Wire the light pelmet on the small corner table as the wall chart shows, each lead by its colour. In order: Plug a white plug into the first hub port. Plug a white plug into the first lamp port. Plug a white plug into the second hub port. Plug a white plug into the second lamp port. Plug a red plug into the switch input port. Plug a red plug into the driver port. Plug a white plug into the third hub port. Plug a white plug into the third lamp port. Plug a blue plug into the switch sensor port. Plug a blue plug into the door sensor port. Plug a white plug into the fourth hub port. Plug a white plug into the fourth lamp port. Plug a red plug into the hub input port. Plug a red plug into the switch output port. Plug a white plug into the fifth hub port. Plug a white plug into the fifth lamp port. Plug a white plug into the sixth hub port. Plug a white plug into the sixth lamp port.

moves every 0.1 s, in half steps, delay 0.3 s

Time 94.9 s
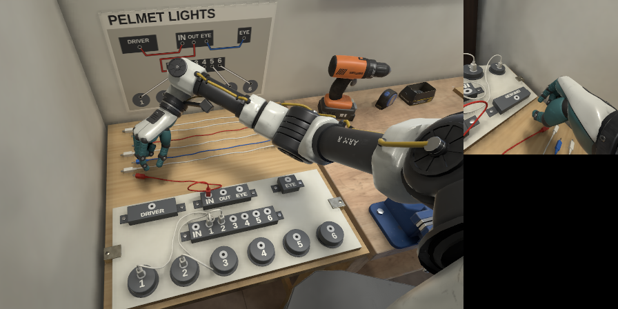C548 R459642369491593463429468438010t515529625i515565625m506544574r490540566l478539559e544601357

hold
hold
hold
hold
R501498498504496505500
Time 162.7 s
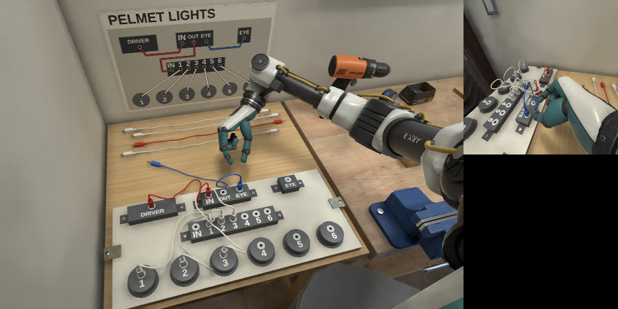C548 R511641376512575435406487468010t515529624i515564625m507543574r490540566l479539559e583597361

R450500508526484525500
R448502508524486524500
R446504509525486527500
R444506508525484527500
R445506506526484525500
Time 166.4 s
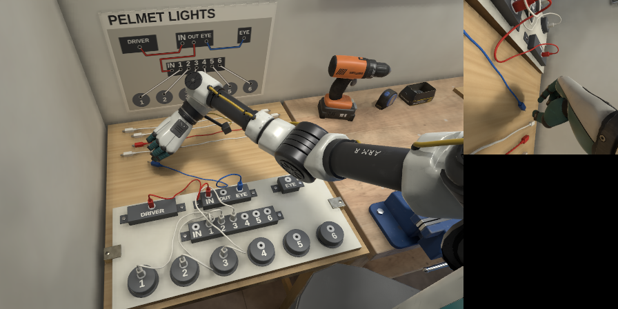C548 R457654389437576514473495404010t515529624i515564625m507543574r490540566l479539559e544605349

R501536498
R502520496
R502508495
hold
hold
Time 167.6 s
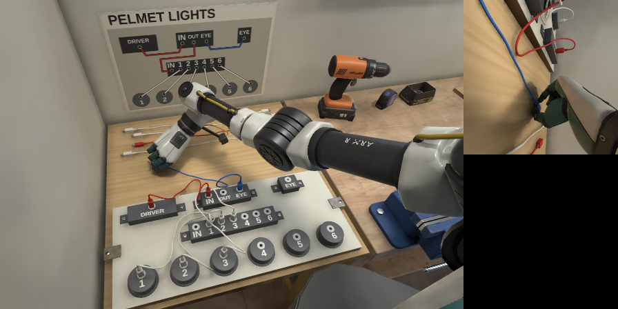C548 R455666390437576513474495404009t515529624i515564625m507543574r490540566l479539559e533597349

R502496496t500504500i500495500
R500498496
Rt501504500i501494500
Rt501504500i501494500
Rt501504500i501494500
Rt501501499i500498499
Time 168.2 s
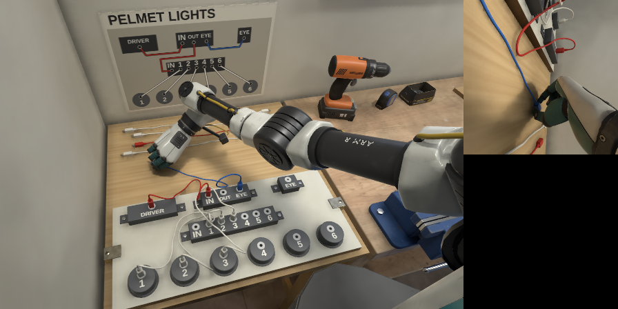C548 R455666390437576513474495404005t514532624i515561626m507543574r490540566l479539559e532596349

Rt502505498i501494497m500500499r500500499l500500499
Rt502510497i502490496m500500497r500500497l500500497
Rt502507498i501495498
Rt502508498i501494498m500500497r500500497l501500497
R504488495t502507498m500500497r500500497
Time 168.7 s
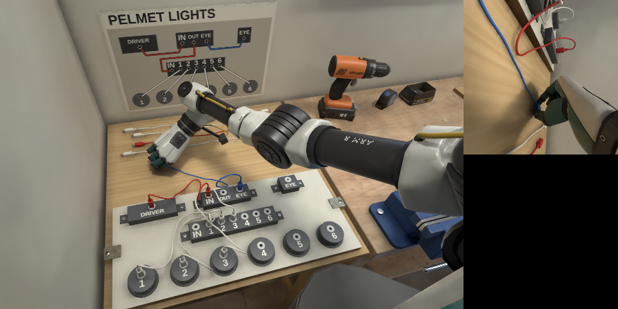C548 R455666390437576513474495404002t514533624i516557625m507544574r490540566l479539559e531595349

R504476495498500499500t501505499i500496499m500500497l500500498
R503448497495502496500t501505499m500500497r500501498l500501498
R503416497488506488500
R515406496482510481500
R536416494478512477500t501506498i501494498r500501499
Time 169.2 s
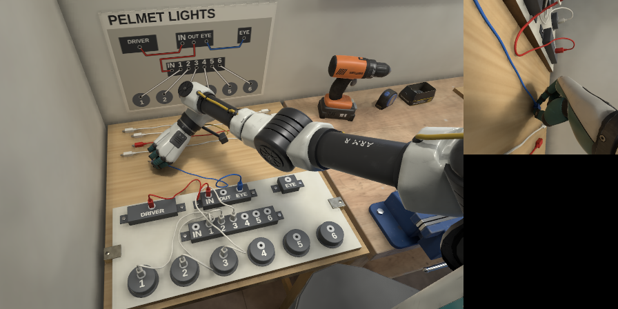C548 R455664390437577513474494404002t514534624i516557625m507544569r490540561l479540555e535599349

R560440494475512473500t501507498i501493498m500501498l500500499
R574456496474512471500t501508498i501492497r500501498
R583466496474512471500t501509498i501491497m500500497l500501498
R587472493476512471500t502511497i502490496m500500498r499501498
R589476492476510470500m500500498
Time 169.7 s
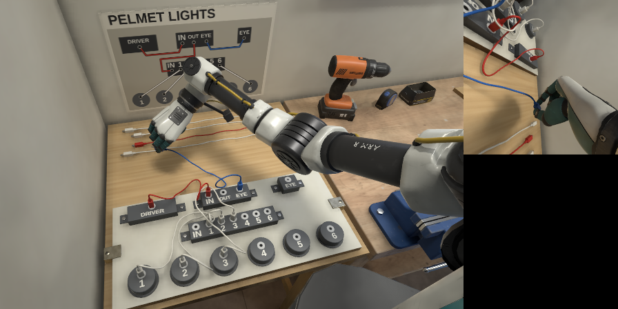C548 R461647389451587505465485408002t515534624i516557625m507544567r490541559l479541553e544602352

R594478492475510469500r500501498
R595480492475510469500l500500499
R596482491475510469500
R593482489476510470500
R595484488476512470500
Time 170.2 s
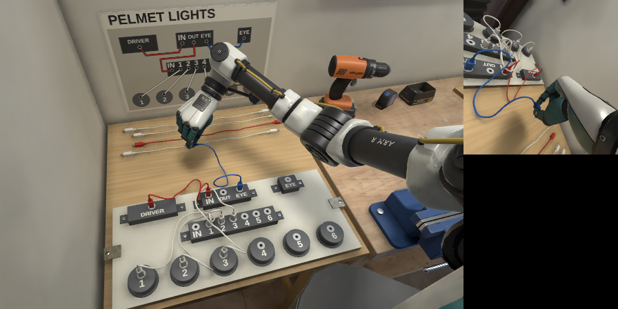C548 R484641388474596489451478416001t515534624i517556625m507545563r490543557l478542552e559601358

R593486487477512468500
R593488487477510468500
R587490486476510470500
R585494486476510470500
R583500482477512468500t501510497i501491497
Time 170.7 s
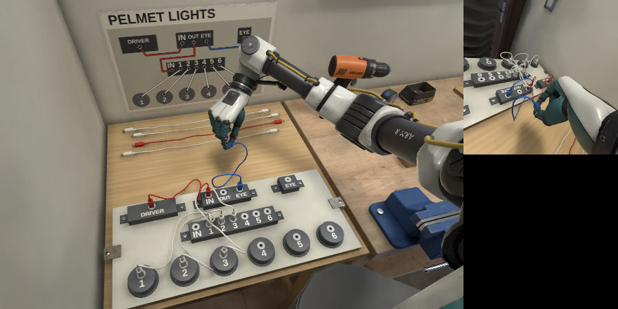C548 R509638385498596471436477426001t515534624i517556625m507545563r490543556l478542551e578596363

R579506481477512468500t501506498i500495498
R575510479477512468500t501505499i500496499m500500501r500500501l501500501
R572516477477512468500m500500502r500499502l501499502
R563520478481514469500m500500503r500499503
R551524479482514472500l500499502
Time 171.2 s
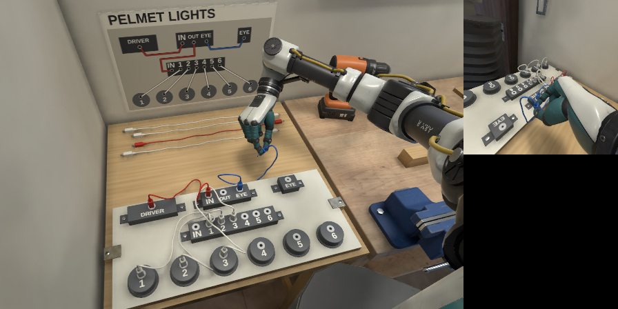C548 R530637381519586452424482437002t514534624i516557625m507545563r490543556l478542551e591588365

R536522483484514477500
R522520486488512482500
R511514490493510486500
R506508492495506491500
R502504495
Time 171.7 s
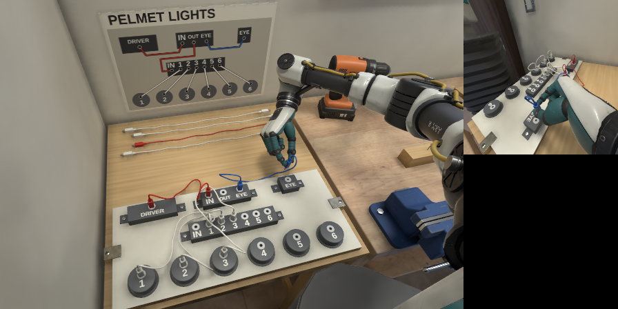C548 R545642376531569435414491449002t515534624i516557626m507545566r490542559l478540553e598586364

hold
hold
hold
hold
R499496497
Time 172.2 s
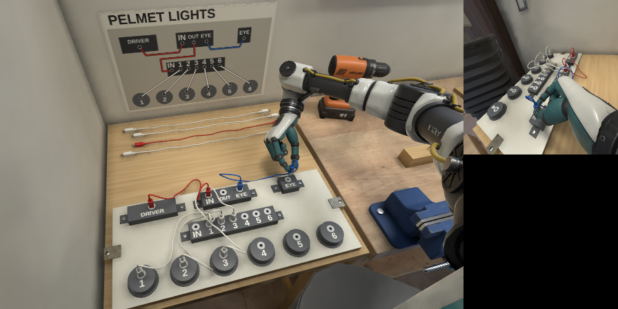C548 R547645374533564431411495454002t515534624i516557626m507545566r490542559l478540554e598588363

R496496498
hold
hold
R499498497
hold
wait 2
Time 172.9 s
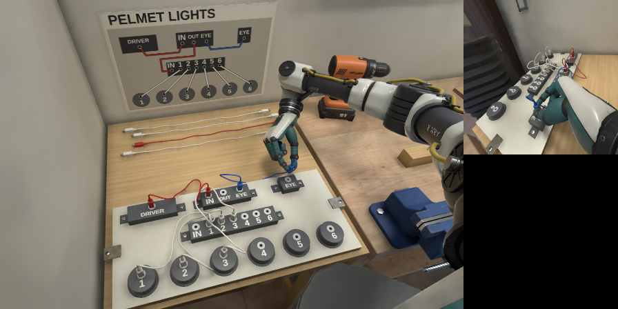C548 R547645375533565431412495454002t515534624i516557626m507545566r490542559l478540554e597588363

R503506499501500498500
R505518498
R503524497
R502520496
R499514497
R499508497
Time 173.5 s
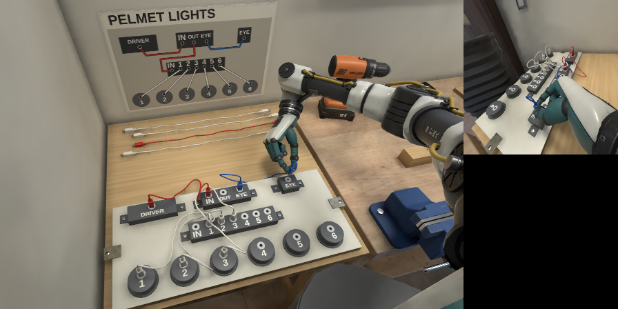C548 R547647375533564431411496454002t515534624i516557626m507545566r490542559l478540554e597590363

hold
hold
hold
Rt501509497i502490497
Rt501513496i502486495m500500499r500500499l500501499
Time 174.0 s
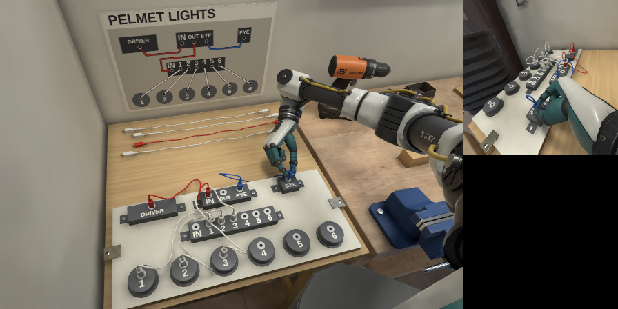C548 R547651375533564431411496454002t515534624i516557626m507545566r490542559l478540554e595593361

R502500496m500500498r499501498
R502502496t501513496i502486495m500500497l500501498
R502504496r500501498
R499504497t502516494i503483493
R499504497t502520493i504481492
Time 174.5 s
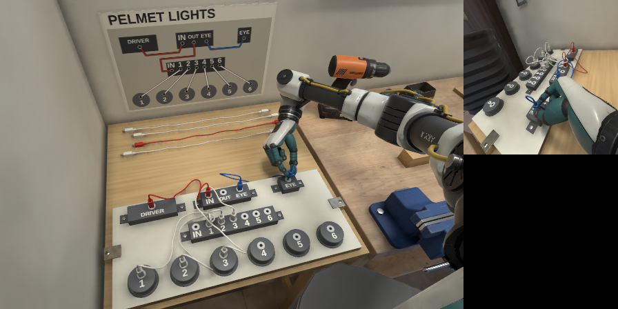C548 R548651375533565431412496454001t515534624i516556625m507545565r490542558l478541553e595593361

Rt502522491i504478490
Rt502525490i501475488
Rt502527489i497474487
Rt504527488i503472485
hold
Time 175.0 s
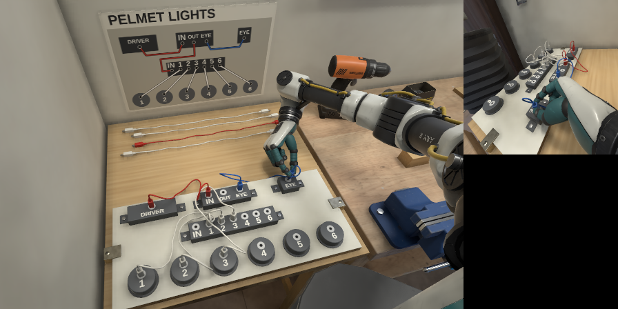C548 R548652375533564431412496454000t515536623i521555625m507545563r490543556l478542551e594594361

Rt504525490i504475488
Rt503522491i504478489
R499500497t502518493i503482492m500501499r500500499l500501499
R497504497t502516495i502484494
R498508495t502515495
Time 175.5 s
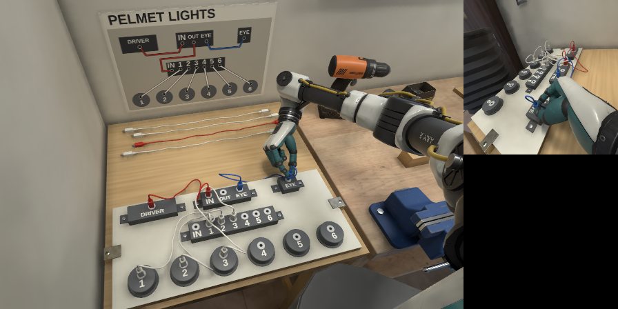C548 R548653375533564431412496454000t515537624i517554625m507545563r490543556l478542551e594594361

R500510496t501518493i502480491
R502512496t501522491i504477489
R503514497t501525490i504474487
R504514495t501527488i503471485
Rt501529487i504470484
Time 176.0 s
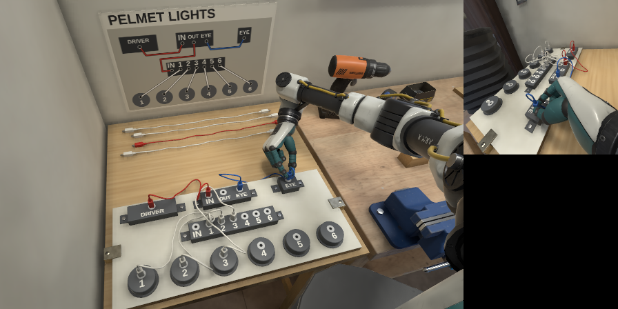C548 R547654375533565431412496454000t517537624i518555626m507546562r490543555l478542550e592596360

R502506495
hold
hold
R502502495t502527488i505471485m500499501r500500501l501499501
R502498495t500517494i502483492m499500502r500500503l501498503
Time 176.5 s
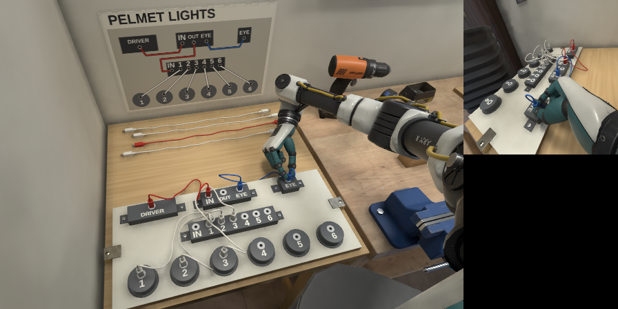C548 R547655375533565431412496454000t517536624i517555626m507546562r490543555l478542550e592596360

R502496495t499501499i500500498m499499505r500498508l501497506
R504496495t499494500i499508499m500499507r500498505l501498507
Rt499493500i499508499m500499505
Rt499493501i499507500r500500502l500500503
Rt500497500i500503500m500500502
Ri500500501m500500502r500500502
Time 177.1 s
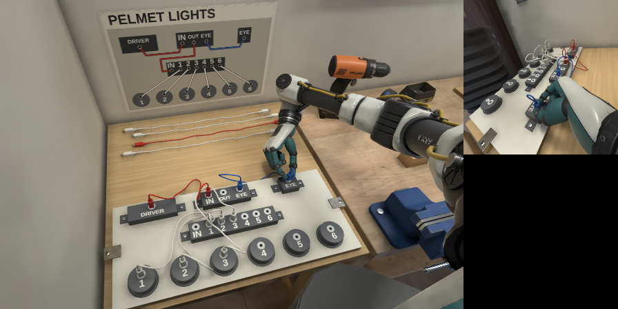C548 R548655375533564431412496454005t515533624i515561625m506544569r490541562l479539557e593596360

Rt501501500m500500502r500500502
R496486505m500500502
R488470517503502499500m500500502r500499501
R482450531509504495500
R474434543516508489500m500500501
R472438549523514484500
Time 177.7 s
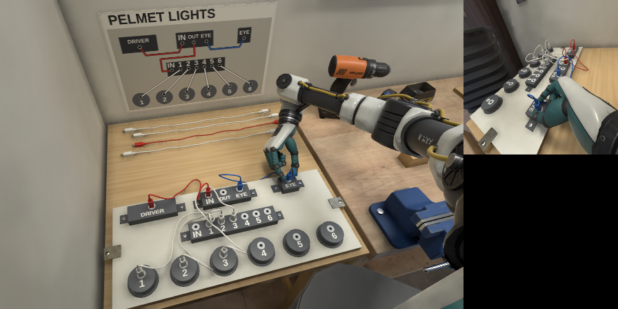C548 R548654375533564431412496454010t515529624i515565626m506544572r490541565l479539559e593595360

R471458544528518482500
R473478541530520483500
R473490541532522483500
R474498539532522483500
R472504538532522483500
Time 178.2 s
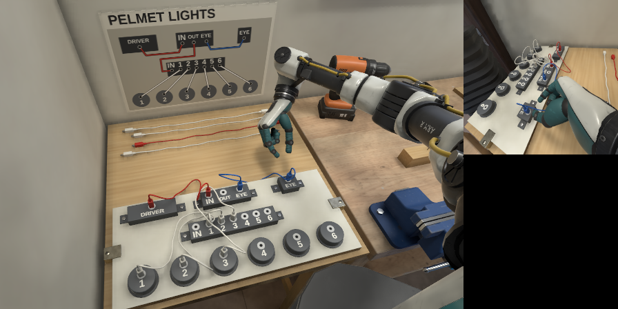C548 R542642386534571438408511462010t515529624i515565626m507544574r490540566l479539559e593587365

R472506538533522486500
R473508536533522486500
R475508537534522487500
R476510533532522488500
R481510529529520489500
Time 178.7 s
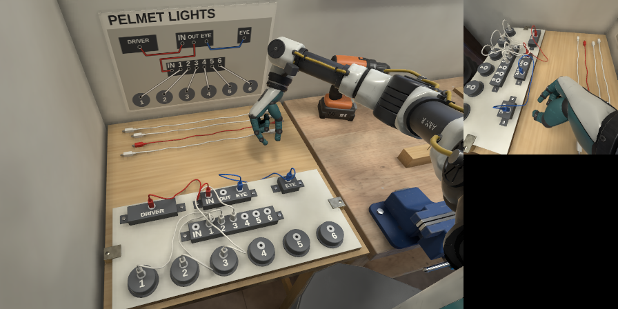C548 R535643397535580452406531485010t515529624i515565626m507544574r490540566l479539559e593586366

R486506522524516491500
R490502513516510494500
R494500504
R498498499
hold
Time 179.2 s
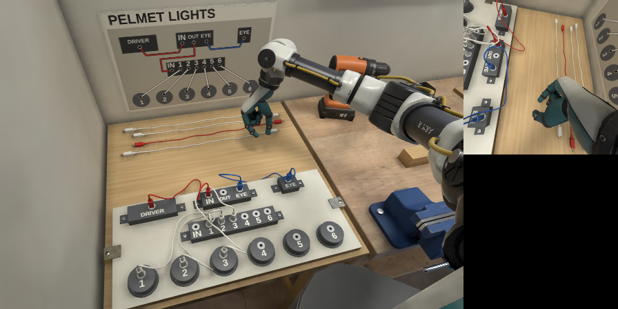C548 R530646406536587467410542511010t515529624i515565626m507544574r490540566l479539559e591589365

hold
B500500499
B500500489
B499501474
B499502463
R504496495502500501500 B499502465
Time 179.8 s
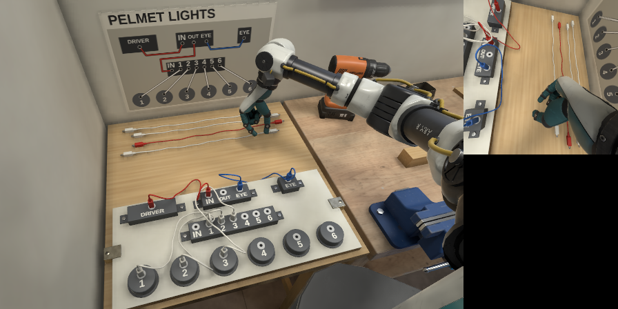C548 R530646407536588469411542514010t515529624i515565626m507544574r490540566l479539559e590590364

B500501479
hold
hold
R496498501
hold
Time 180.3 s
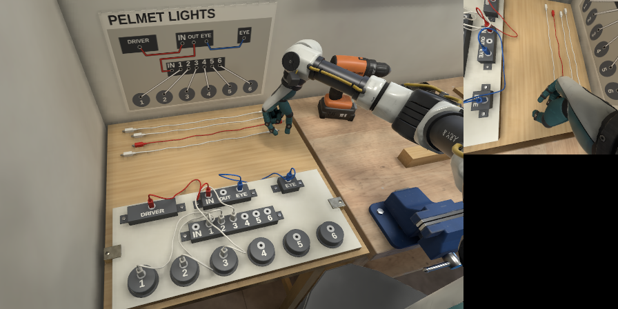C548 R546646408533588466412542523010t515529624i515565626m507544574r490540566l479539559e602590360

hold
hold
R497498503507504498500
R494504513513510494500
R489508520522516490500
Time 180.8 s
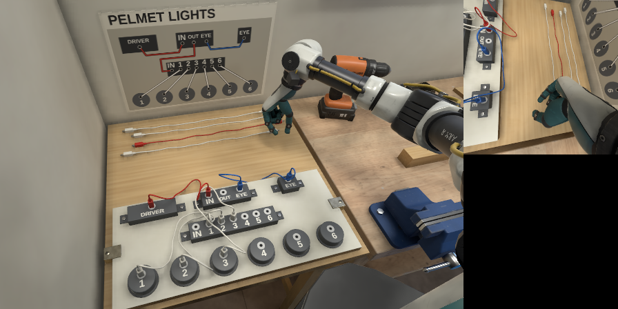C548 R545646409533588466412542523010t515529624i515565626m507544574r490540566l479539559e602590360

R487508527529520489500
R486508529532522487500
R487508525532524487500
R490508524534524488500
R492508523534524488500
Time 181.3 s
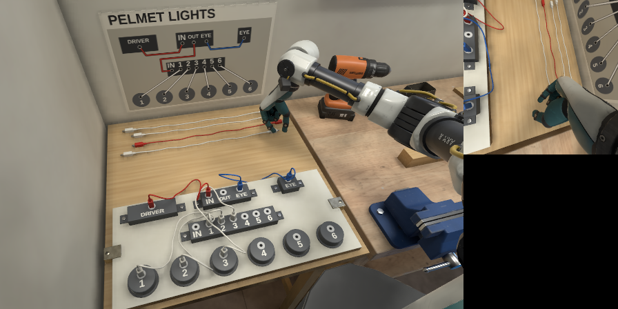C548 R544648413535590474418543537010t515529624i515565626m507544574r490540566l479539559e601593358

R493508521534522488500
R493508521534522488500
R494506517534522488500
R495506515535524489500
R496506513535524489500
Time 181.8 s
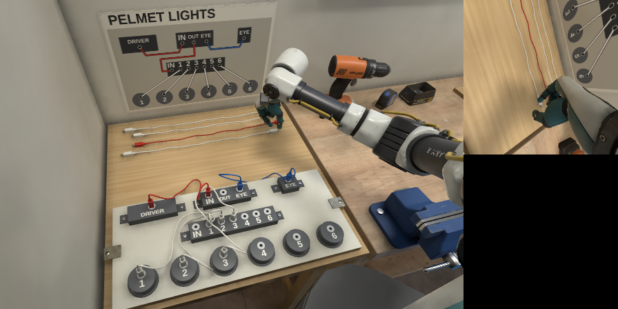C548 R542651421541591491433537564010t515529624i515565626m507544574r490540566l479539559e595603353

R497506514535524490500
R498504512533522490500
R499504510534522488500
R499504508533522490500
R500504506530520491500
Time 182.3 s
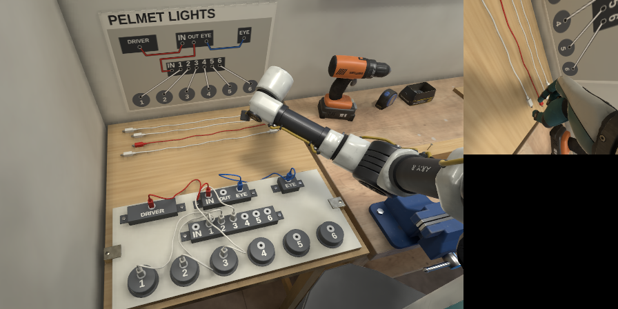C548 R541653426549587508451520585010t515529624i515565626m507544574r490540566l479539559e585614345

R501500504524516491500
R499498502519512494500
R500498500514508496500
R499498497508504496500
hold
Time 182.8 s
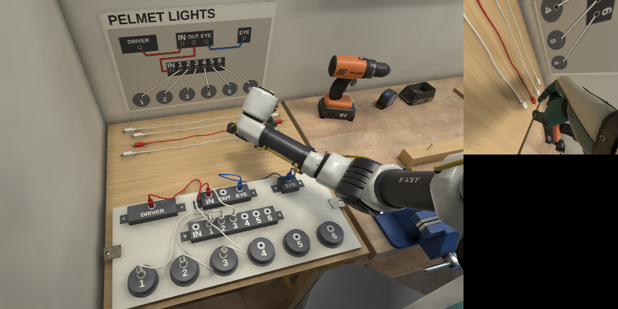C548 R541654429558579519468501595010t515529624i515565626m507544574r490540566l479539559e576619339

hold
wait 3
R503496499
hold
hold
hold
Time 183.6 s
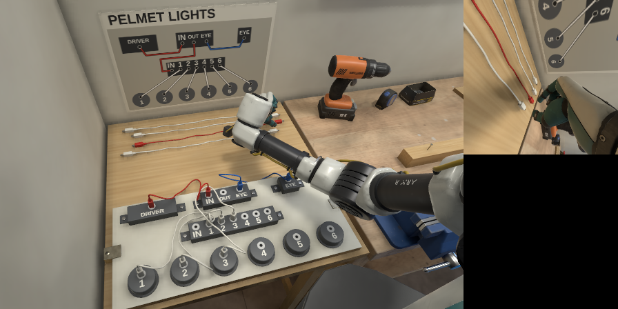C548 R541654429561576522471496596010t515529624i515565626m507544574r490540566l479539559e574620337

R503514497502498501500
R508532496
R509546497500498500500
R507542498500498500500
R503534497
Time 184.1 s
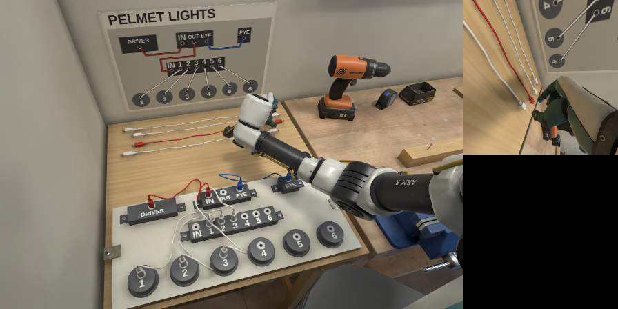C548 R542657429561576523470495595010t515529624i515565626m507544574r490540566l479539559e575621337

R501522496
R499508497
hold
hold
R501498498
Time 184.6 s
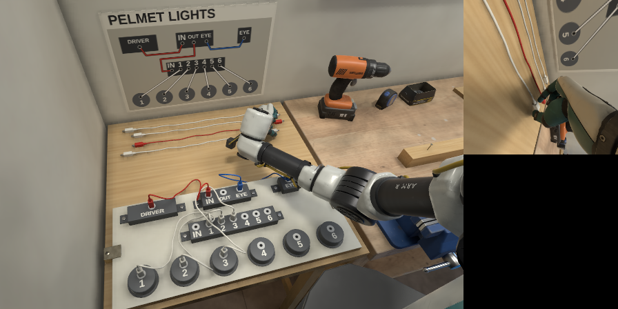C548 R543665429561576523470495595010t515529624i515565626m507544574r490540566l479539559e574622335

hold
Rt500505500i501494500
R503498499
Rt500505500i501493500
Rt500504500i500493500
Rt500501500i500497499
Rt501504498i501494497
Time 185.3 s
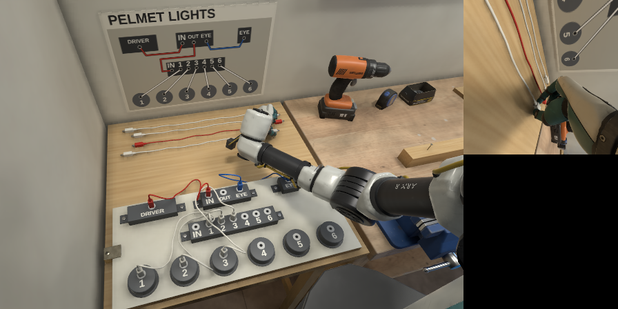C548 R543666429561576523470495595003t515533624i516560626m507544574r490540566l479539559e574622335

Rt501509497i501491496m500500497r500500497l500500497
Rt501506498i501495498l501500497
Rm500500497r500500497
R501494498m500500497r500500497l500501498
R498474499497498501500m500500497r500501498
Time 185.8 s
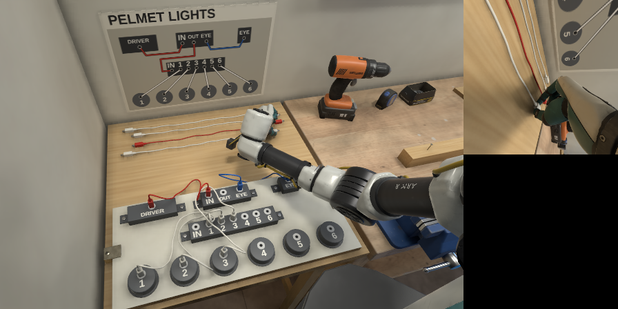C548 R543666429561576523470495595001t514534624i516557625m507544572r490540564l478539558e574622335

R498452499493498502500
R503428486484494503500
R508424463473490504500m500500499r499501499l500500499
R511430442465486503500
R512446432461486502500t501507498i501493498m500500498r500501498l500500499
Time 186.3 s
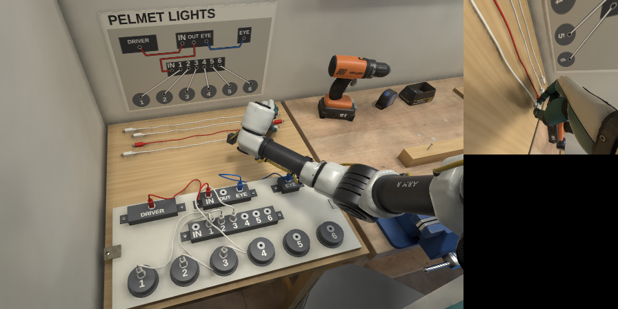C548 R543660430560577521469498595001t515534624i516557625m507544568r491541561l478540555e575621336

R512456426461486502500t501508498i501492498m500500498r500501498l501501498
R511462423460486501500t501509497i501491497m500500497r500501498
R510464419460486499500t501510497i501490497r500501498l500501498
R508466420460486499500t502511497i502489496m500501498r500501498
R506470418460486499500m500501498
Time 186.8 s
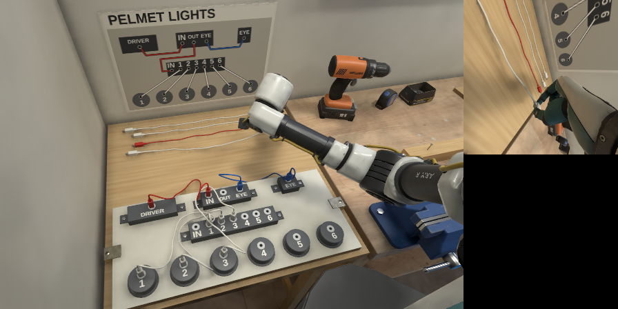C548 R545647414556583505457523587001t515534624i516557626m507544566r490542558l479541553e590616342

R506472418458486499500l500500499
R505474415459488497500
R505476415459488497500
R504480413459488497500
R506484411457488496500
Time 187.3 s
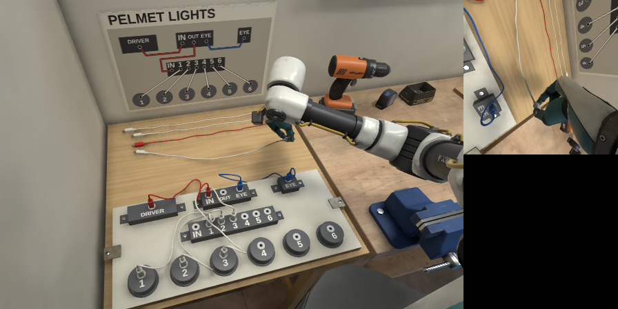C548 R548639392558580483447552567001t515535624i516556625m507545563r490543556l478542551e605601351

R506490413459490497500
R508496414459490497500
R509504415459492497500
R513508418458492499500
R514514420457492503500
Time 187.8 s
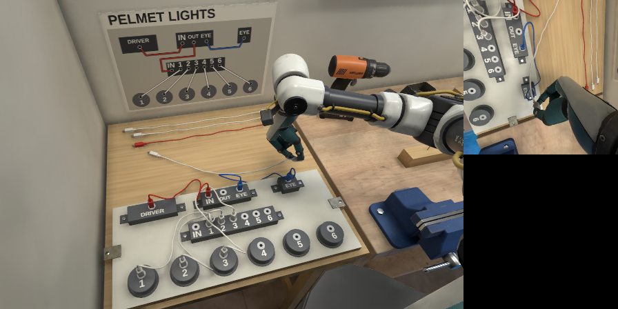C548 R550636372562570466443571542001t515535624i516556625m507545563r490543556l478542551e611589357

R514516425458494505500
R509518427459496510500
R501514435463498515500
R480506451469504523500
R458494469473508529500
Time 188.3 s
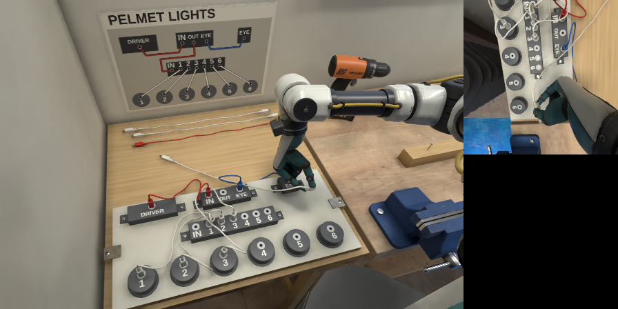C548 R554639352565556449440579511001t515535624i516556625m507545563r490543556l478542551e615581358

R439486486480514534500
R430480496486516535500t501510497i501492497
R427478503490518537500t501511497i501490497
R427478505492518537500i501490496
R430480506494518538500i502489496
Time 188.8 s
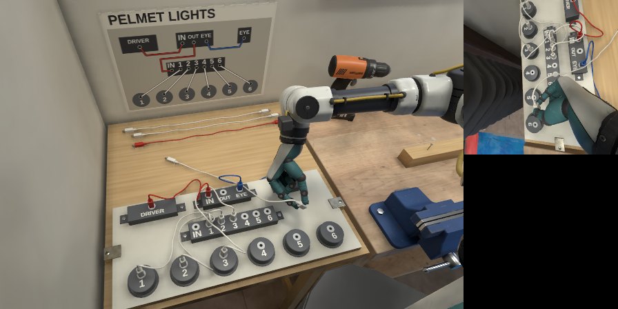C548 R545639342550555433424565497001t515535624i516557625m507545563r490543556l478542551e616575360

R434480508496520537500
R440486510499520535500
R442490510499522535500
R451502507501520536500
R463514504501520536500
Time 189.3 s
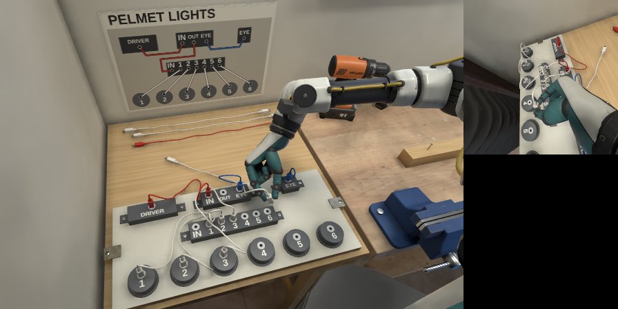C548 R526634344518563425407535508001t515535624i516557625m507545563r490543556l478542551e615571362

R478532501501518536500
R492544499502518532500
R503548497504516525500
R508542496505512516500t502509497i501491497
R505530497505508510500t501506498i500495498
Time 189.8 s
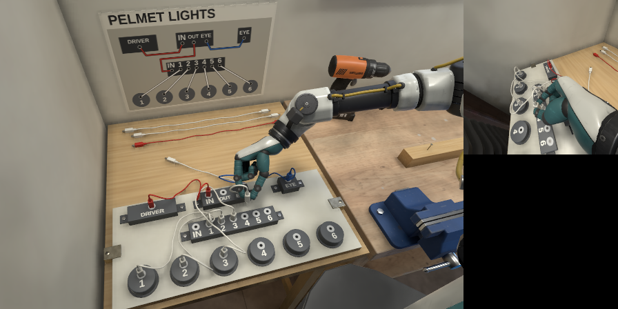C548 R517638346489564424403508522001t515535624i517557625m507545563r490543556l478542551e617571361

R503516497503506505500t501505499i500496499m500499502r500499501l501500501
R501506498501502503500m500499503r500499502l501499502
hold
Rm500500502r500500502l500499502
hold
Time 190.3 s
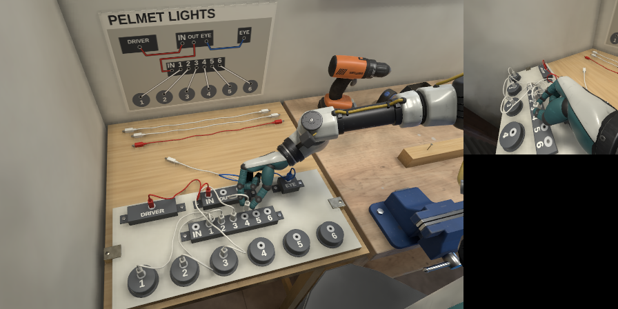C548 R519646345475565428405496530001t515535624i516558626m507544565r490542557l479541552e620576357

hold
hold
hold
R494498498
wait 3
R497512497
